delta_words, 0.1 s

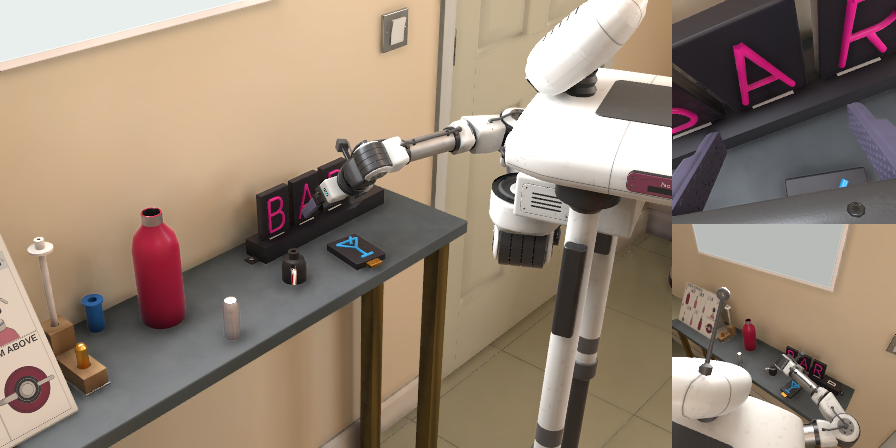R -29 918 1776, -44 73 53, 79 3 61, 94. Base. Camera 1015, 0 48 88, 100 1 0

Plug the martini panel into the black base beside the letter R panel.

R right 18 down 30 near 5 tipnear 14 tipright 12 B500500500
